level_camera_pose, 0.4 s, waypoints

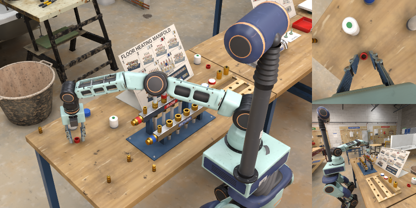R -353 1227 1312, -4 99 13, 97 0 24, 41. Base. Camera 1253, 0 62 78, 100 0 0
R412807578496599513597500524041 B500500500

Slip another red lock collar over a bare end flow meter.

R412807578496599513597500524001
